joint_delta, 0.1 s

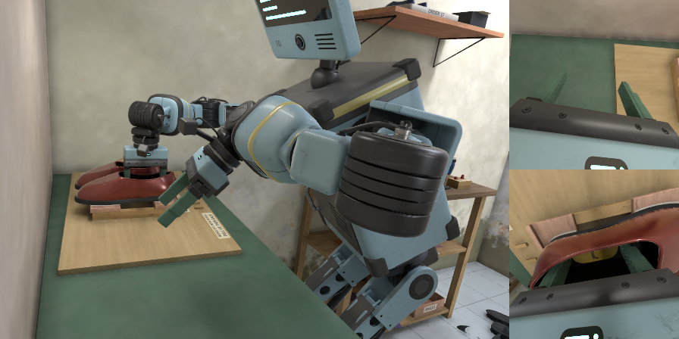R joints 112 30 -82 90 -97 94 -42, 552 -141 74, 0 0 -100, 98 21 0, 81. L joints 128 60 -93 139 -126 83 83, 489 234 173, 67 2 -74, 3 -100 0, 87. Torso joints 370. Base. Camera 485 849 423, -23 -94 -26, -97 21 11

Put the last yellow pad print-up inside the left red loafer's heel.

R505483502461528526481500 B500500500
